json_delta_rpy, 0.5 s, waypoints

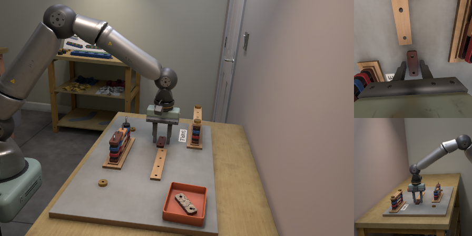R 179 -513 32, 0 0 -100, 2 100 0, 37. Base. Camera -752 -579 501, 93 2 -38, 5 -99 8

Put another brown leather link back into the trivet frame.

{"arm": {"position": {"x": 0.0, "y": -0.1, "z": 0.4}, "rotation": {"roll": -0.1, "pitch": -0.2, "yaw": 0.2}, "grip": 0.21}, "base": {"forward": 0.1, "left": 0.0, "turn_left": 0.0}}
